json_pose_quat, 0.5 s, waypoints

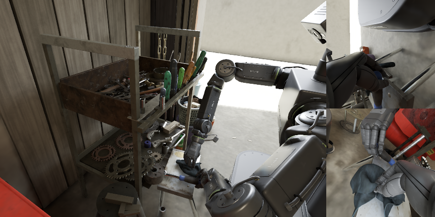R 402 70 253, -2 2 -100, 9 100 2, 0, tips 13 33 105, 18 44 106, 5 42 105, -11 38 102, -24 40 92. L 342 165 256, 57 -6 -82, 27 96 12, 8, tips 13 -28 105, 17 -47 105, 3 -49 106, -10 -53 103, -24 -53 92. Camera 256 725 921, 39 -79 -48, -89 -46 4
{"right": {"position": [0.402, 0.070, 0.253], "rotation": [0.012, -0.043, -0.999, -0.011], "gripper": 0.000, "thumb": [0.013, 0.033, 0.105], "index": [0.018, 0.044, 0.106], "middle": [0.005, 0.042, 0.105], "ring": [-0.011, 0.038, 0.102], "little": [-0.024, 0.040, 0.092]}, "left": {"position": [0.342, 0.165, 0.256], "rotation": [0.302, 0.146, 0.942, 0.015], "gripper": 0.008, "thumb": [0.013, -0.028, 0.105], "index": [0.017, -0.047, 0.105], "middle": [0.003, -0.049, 0.106], "ring": [-0.010, -0.053, 0.103], "little": [-0.024, -0.053, 0.092]}}

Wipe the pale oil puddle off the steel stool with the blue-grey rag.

{"right": {"position": [0.404, 0.048, 0.249], "rotation": [0.008, -0.064, -0.998, -0.007], "thumb": [0.018, 0.068, 0.084], "index": [0.016, 0.023, 0.096], "middle": [0.004, 0.034, 0.100], "ring": [-0.010, 0.039, 0.102], "little": [-0.023, 0.040, 0.092]}, "left": {"position": [0.342, 0.164, 0.256], "rotation": [0.302, 0.139, 0.943, 0.017], "gripper": 0.006, "thumb": [0.013, -0.029, 0.105], "middle": [0.003, -0.047, 0.106], "ring": [-0.010, -0.051, 0.102]}}
